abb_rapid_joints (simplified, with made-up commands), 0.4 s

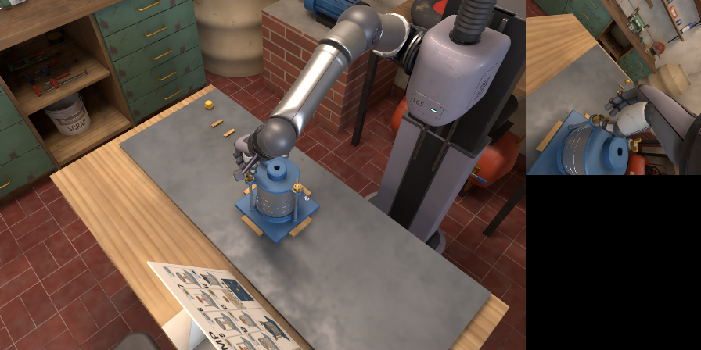R joints 128 -7 7 58 -35 -86 118, 583 -167 1057, 0 0 -100, -18 -98 0, 14, tips 13 26 104, 20 54 105, 5 51 105, -8 34 55. Torso joints 782. Base. Camera 937 292 1755, -41 -47 -78, -73 68 -3
MoveAbsJ [128.5,-7.4,6.9,57.6,-35.4,-85.9,117.9], v10, fine, tool0;
g_MoveTo 14.5;
Set_thumb [12.6,25.5,103.9];
Set_index [19.9,53.8,105.2];
Set_middle [5.1,51.4,104.6];
Set_ring [-8.4,33.6,55.1];
Set_torso [782.2];
Set_base [0.0,0.0,0.0];

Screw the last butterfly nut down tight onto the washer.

MoveAbsJ [147.2,3.3,11.4,92.2,-57.0,-42.5,85.3], v400, fine, tool0;
g_MoveTo 16.0;
Set_thumb [13.6,25.4,104.6];
Set_index [19.9,53.8,105.1];
Set_middle [5.1,53.4,104.6];
Set_ring [-8.3,33.6,55.2];
Set_base [0.0,-0.1,0.0];
